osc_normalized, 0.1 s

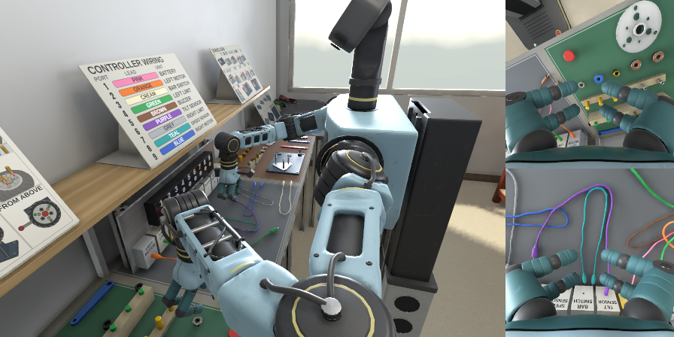R 450 -140 112, 1 0 -100, -7 100 0, 26, tips 19 -21 109, 19 21 109, -19 21 109, -19 -21 109. L 329 329 172, 0 0 -100, 39 92 0, 26, tips 19 21 109, 19 -21 109, -19 -21 109, -19 21 109. Base. Camera 99 666 660, 28 -85 -44, -96 -29 -4

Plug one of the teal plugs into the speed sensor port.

[0.101, -0.006, -0.062, -0.010, 0.008, 0.013, 0.53, 0.000, 0.000, 0.000, 0.000, 0.000, 0.000, 0.000, 0.000, 0.000, 0.000, 0.000, 0.000, 0.000, 0.000, 0.000, 0.000, 0.000, 0.000, 0.53, 0.000, 0.000, 0.000, 0.000, 0.000, 0.000, 0.000, 0.000, 0.000, 0.000, 0.000, 0.000, 0.000, 0.000, 0.000]
